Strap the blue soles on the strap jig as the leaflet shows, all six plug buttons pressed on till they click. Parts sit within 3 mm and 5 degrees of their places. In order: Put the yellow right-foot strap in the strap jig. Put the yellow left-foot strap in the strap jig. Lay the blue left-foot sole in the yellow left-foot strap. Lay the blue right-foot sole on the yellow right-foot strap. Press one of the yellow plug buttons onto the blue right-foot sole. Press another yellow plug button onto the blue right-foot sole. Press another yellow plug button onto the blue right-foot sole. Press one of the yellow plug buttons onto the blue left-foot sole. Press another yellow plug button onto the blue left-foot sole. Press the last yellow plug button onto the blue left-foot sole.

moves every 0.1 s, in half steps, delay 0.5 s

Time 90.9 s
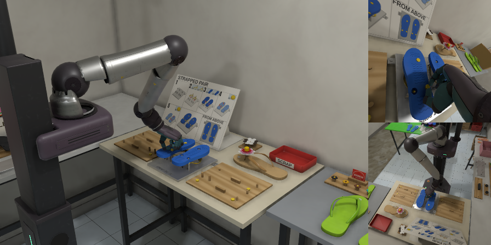C523 R482691620500600501600500507002t518532606i519555608m507544565r490542558l478541553e489571571

R498502499
R498506499e504510498
R499506497
R499506497
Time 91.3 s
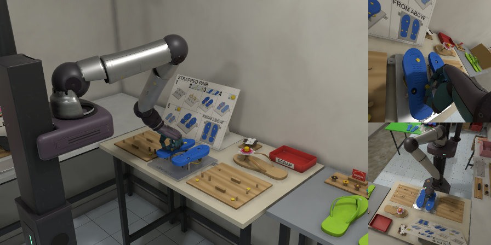C523 R482690620500600501600500507002t518532606i519555608m507544565r490542558l478541553e489570571

hold
hold
Rt499501499i501497499
hold
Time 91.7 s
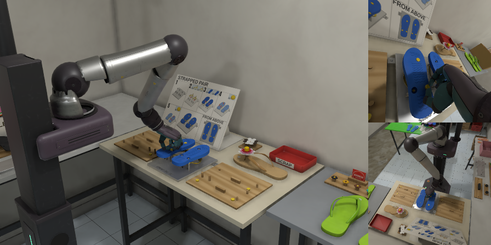C523 R482691620500600501600500507002t518532606i519555608m507544565r490542558l478541553e489571571

hold
R498498499
R498494499
hold
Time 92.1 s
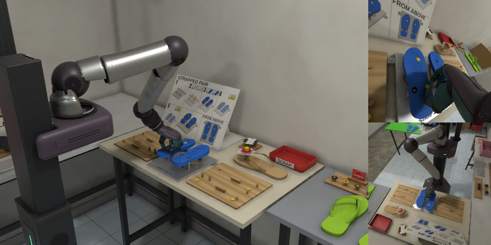C523 R482691620500600501600500507003t518532606i519555608m507544565r490542558l478541553e489571571

R501494498
hold
R501498498
R499502497
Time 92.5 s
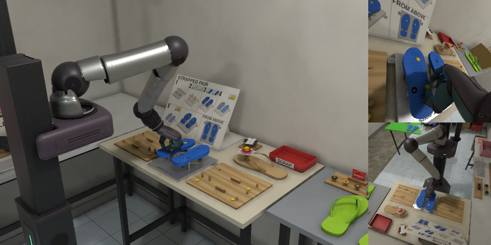C523 R482691620500600501600500506003t518532606i519555607m507544565r490542558l478541553e489571571

R499504497
R499506497
R499506497
hold
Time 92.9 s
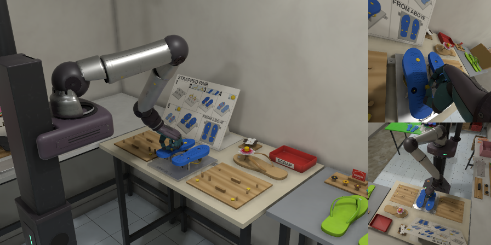C523 R482690620500600501600500507003t517532606i519555608m507544565r490542558l478541553e489571571

hold
hold
R498504499
Rt500502498
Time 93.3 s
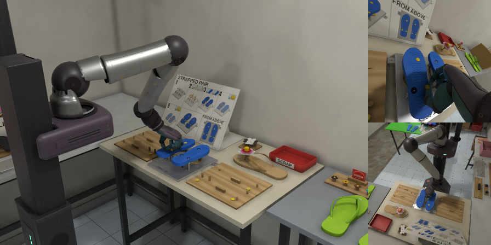C523 R482691619500600501600500507003t517532606i519555608m507544565r490542558l478541553e489571571

hold
hold
R499498497
R498494499
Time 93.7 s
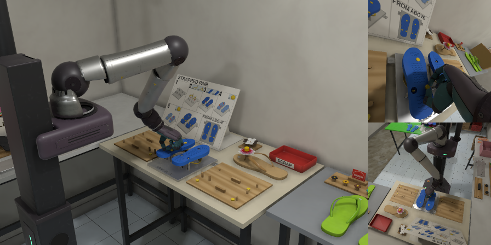C523 R482691619500600501600500507003t517532606i519555607m507544565r490542558l478541553e489571571

R500492500
R499494502
hold
R497500501
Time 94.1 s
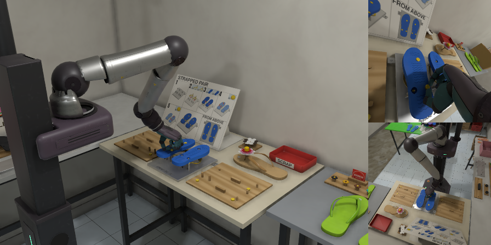C523 R482691620500600501600500507003t517532606i519555607m507544565r490542558l478541553e489571571

R498502499
R498504499
R499506497
R499506497
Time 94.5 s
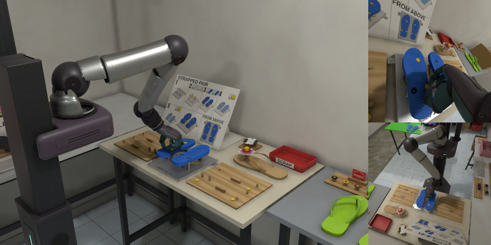C523 R482690620500600501600500507003t517532606i519555608m507544565r490542558l478541553e489571571

hold
hold
hold
hold
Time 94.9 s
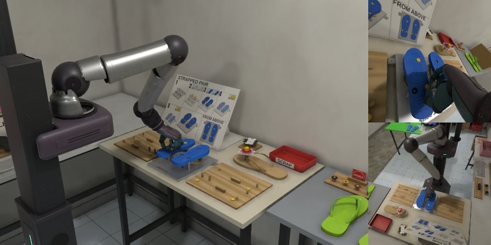C523 R482691620500600501600500507003t517532606i519555608m507544565r490542558l478541553e489571571

hold
R499498497
R499494497
hold
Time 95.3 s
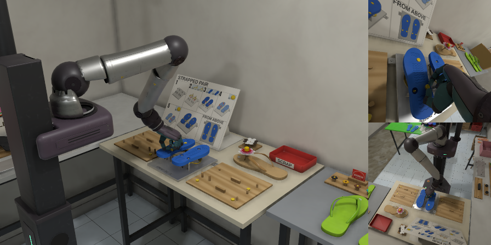C523 R482691620500600501600500507003t517532606i519555608m507544565r490542558l478541553e489571571

R499494494
hold
R499498494
R499502497
